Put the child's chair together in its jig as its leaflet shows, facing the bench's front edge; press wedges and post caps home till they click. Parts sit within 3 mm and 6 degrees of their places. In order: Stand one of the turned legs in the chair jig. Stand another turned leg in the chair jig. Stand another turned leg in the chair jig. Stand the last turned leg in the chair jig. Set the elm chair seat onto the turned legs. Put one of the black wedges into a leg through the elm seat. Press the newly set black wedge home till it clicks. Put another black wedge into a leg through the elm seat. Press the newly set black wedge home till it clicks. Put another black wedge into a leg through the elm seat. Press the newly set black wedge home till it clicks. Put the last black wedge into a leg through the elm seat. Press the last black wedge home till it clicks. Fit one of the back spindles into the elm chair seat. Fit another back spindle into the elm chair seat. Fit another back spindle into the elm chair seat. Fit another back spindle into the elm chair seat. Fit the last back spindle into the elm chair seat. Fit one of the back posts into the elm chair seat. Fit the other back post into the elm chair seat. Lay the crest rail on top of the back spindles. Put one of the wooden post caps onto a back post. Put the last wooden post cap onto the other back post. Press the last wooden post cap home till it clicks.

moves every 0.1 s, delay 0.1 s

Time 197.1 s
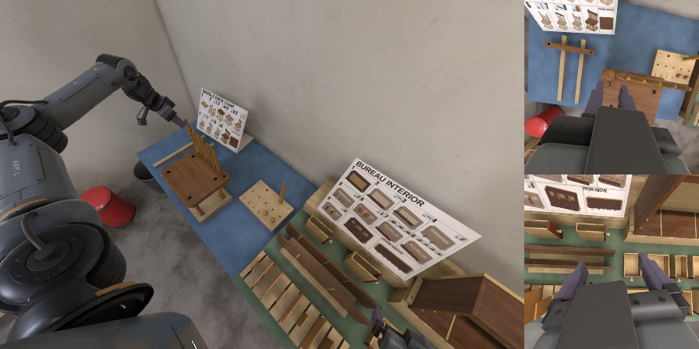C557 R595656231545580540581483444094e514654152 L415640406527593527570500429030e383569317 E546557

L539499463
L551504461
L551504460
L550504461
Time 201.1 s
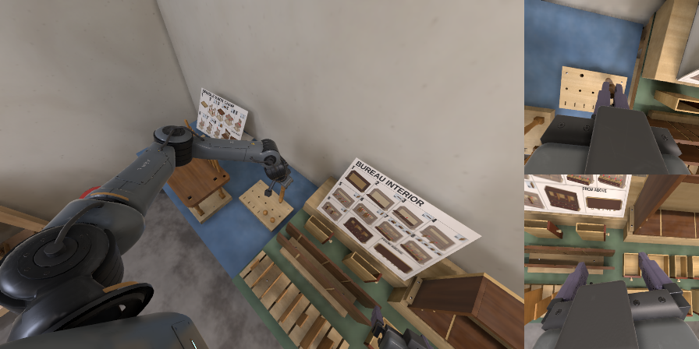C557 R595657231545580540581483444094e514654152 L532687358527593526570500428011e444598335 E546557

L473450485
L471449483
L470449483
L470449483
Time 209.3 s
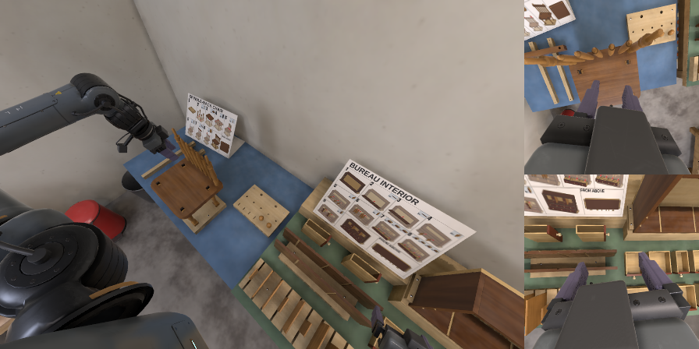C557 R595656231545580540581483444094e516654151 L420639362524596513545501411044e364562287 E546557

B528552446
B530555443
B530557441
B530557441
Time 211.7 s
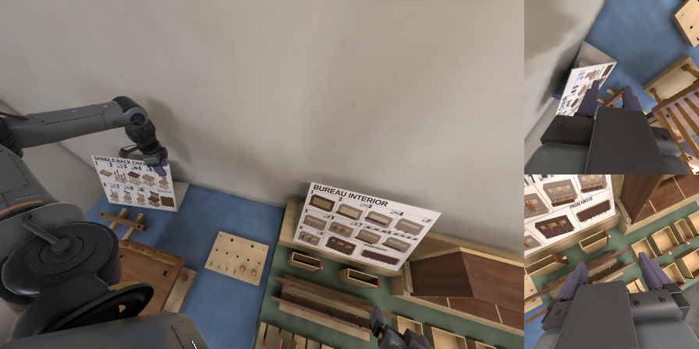C557 R595656231545580540581483444094e515654152 L396669360489599494521497402044e374563306 E546557

L461553486495510515500
L460551484496510513500
L459548481497510511500
L458545478498511509500
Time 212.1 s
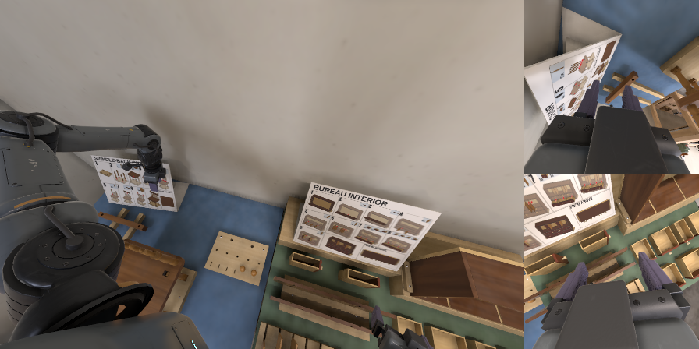C557 R595656231545580540581483444094e515654152 L378692354467594490506492401044e381570315 E546557

L456540475500511506500
L454536472502510503500
L453530468503510501500
L453524466503511499500
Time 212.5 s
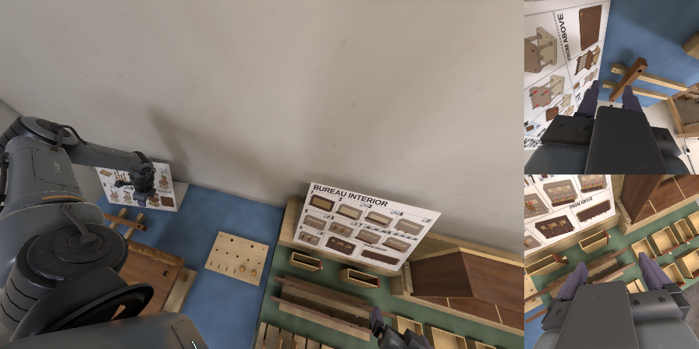C557 R595656231545580540581483444094e514654152 L359709342458591496491492401044e384576317 E546557

L454517465504511497500
L457510465505511496500
L467505472504508496500
L479503482503505497500
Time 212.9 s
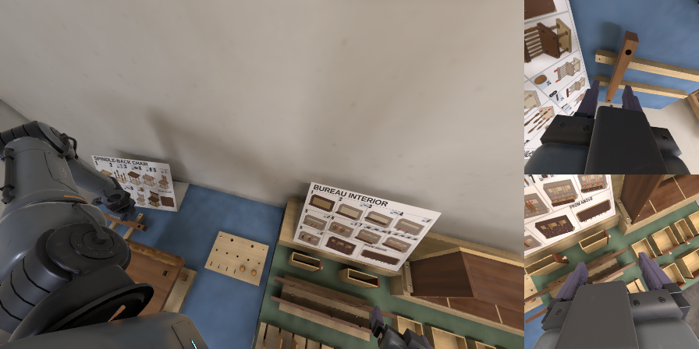C557 R595657231545580540581483444094e514654152 L339716326462592507475497403044e382577315 E546557

L491502492501503498500
hold
hold
hold
hold
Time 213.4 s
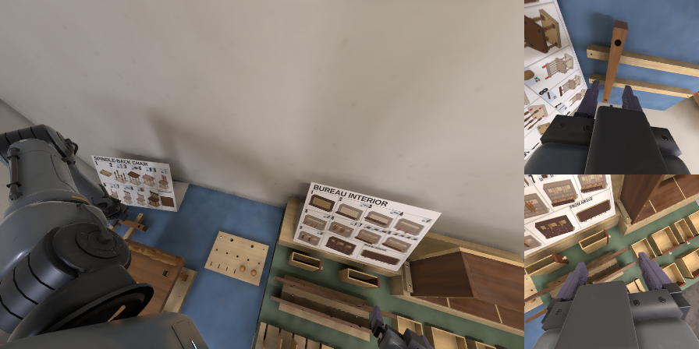C557 R595657231545580540581483444094e514654152 L335717323465593510471499404044e381579314 E546557

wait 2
L493508503
L484517505
L477526506501499500500
L474532507
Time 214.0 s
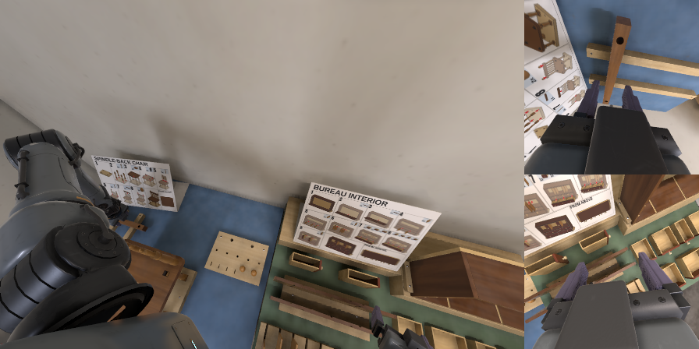C557 R595657231545580540581483444094e515654152 L332720324465593510471499404044e383584315 E546557

L480533505
L487530503
L491524503
L494517502
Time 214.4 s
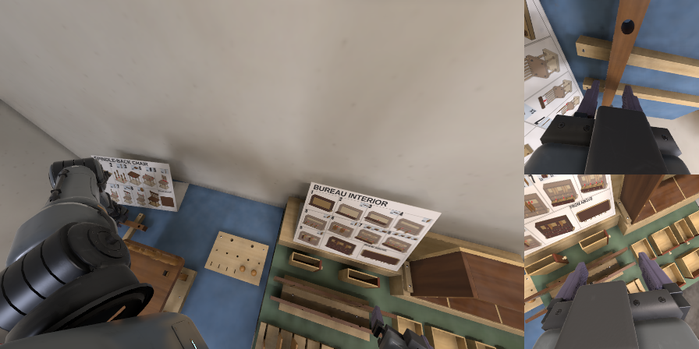C557 R595656231545580540581483444094e514654152 L323734327465593510472500404044e387605311 E546557

L497509501
hold
hold
hold
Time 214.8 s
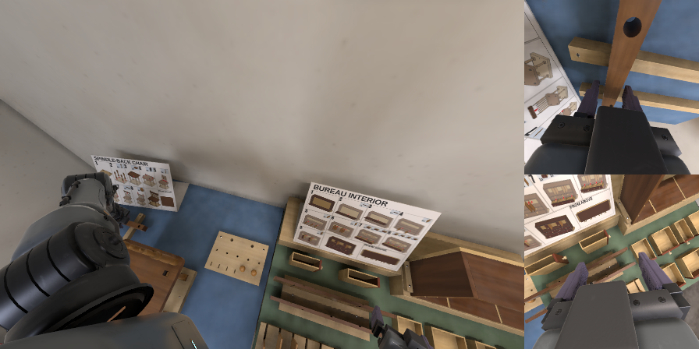C557 R595656231545580540581483444094e514654152 L322739327465593510472500404044e388612307 E546557

L500500500500500500460
L500500500500500500460
L500500500500500500460
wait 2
L500500500500500500467
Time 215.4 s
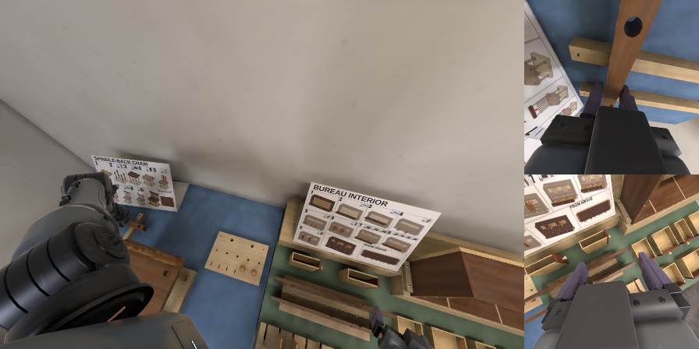C557 R595657231545580540581483444094e514654152 L322739327465593511472500404025e388612307 E546557

hold
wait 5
L499487500
L499473501
L494458507499501500500
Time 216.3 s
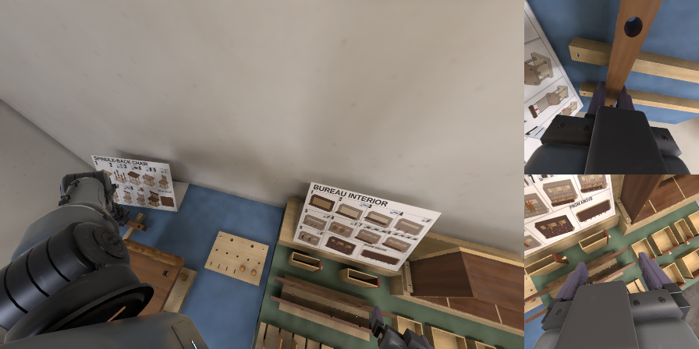C557 R595656231545580540581482444094e514654152 L322735327464593511472500404023e386605310 E546557

L491448510498501499500
L490443511497501499500
L491442512497502499500
L493442514497503499500
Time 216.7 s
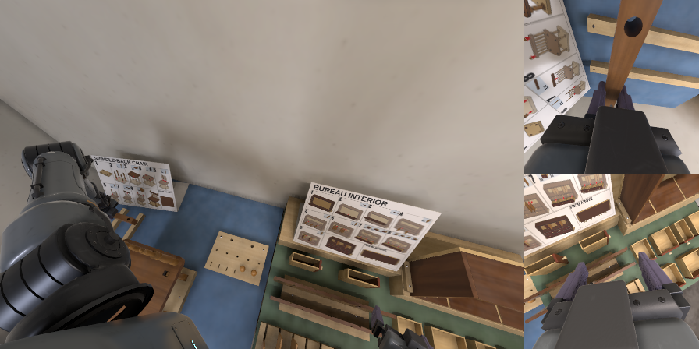C557 R595657231545580540581483444094e514654152 L319716331465593509471498404023e382587314 E546557

L493442515498502499500
L496445516498502499500
L500451516498503499500
L501463513
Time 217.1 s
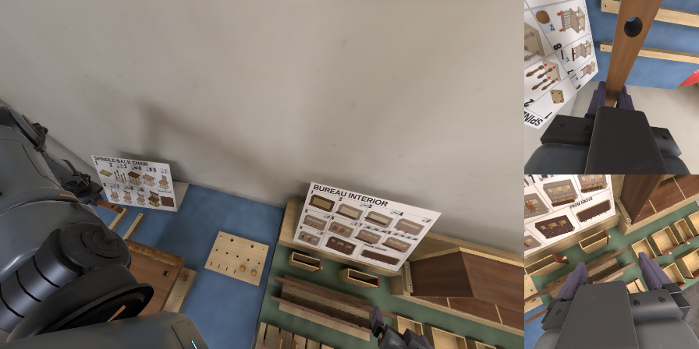C557 R595657231545580540581483444094e514654152 L316688338467594507467495406023e378559311 E546557

L501476508
L501489504
hold
hold
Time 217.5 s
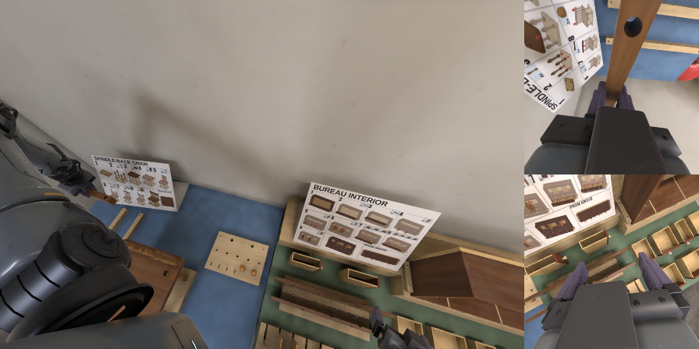C557 R595657231545580540581483444094e515654152 L317680341467594507466495406023e379554309 E546557

L500499500
B500499500
B498494502
B496486506
